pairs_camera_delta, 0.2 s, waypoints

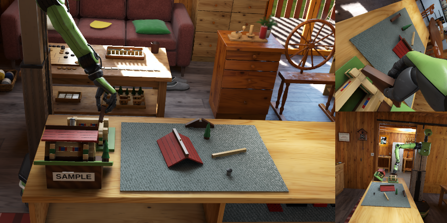R -275 -10 1777, -21 97 9, 96 19 23, 13, tips 16 31 124, 23 61 125, 6 59 126, -10 43 55. Base. Camera 1036, 8 -87 -49

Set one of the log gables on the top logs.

position x=-5 y=+16 z=+8 rotation rx=+5.1 ry=+3.1 rz=-3.7 grip=-13 thumb thumb_x=-1 thumb_y=+13 thumb_z=-4 index index_x=-1 index_y=-5 index_z=-1 middle middle_x=+0 middle_y=-9 middle_z=-4 ring ring_x=+0 ring_y=-1 ring_z=+0 | base forward=+0 left=+0 turn_left=+0.0
